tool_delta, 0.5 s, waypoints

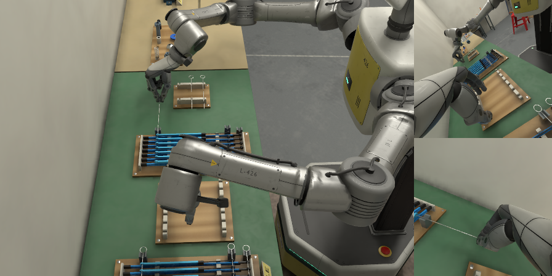R -157 968 1140, -1 97 -23, -100 0 8, 0, tips 18 45 134, 19 54 135, 7 47 73, -11 44 65. L -39 878 637, 0 100 1, 0 1 -100, 49, tips 13 -18 134, 25 -84 136, 7 -84 136, -11 -44 71. Base. Camera 1002, 0 71 70, 100 0 0

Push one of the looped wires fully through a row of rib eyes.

R543495510500500500500t500504499i501496499m500500501r500500500 L500500499500500500501t500501500i500500500m500500500r500500500 B500500500
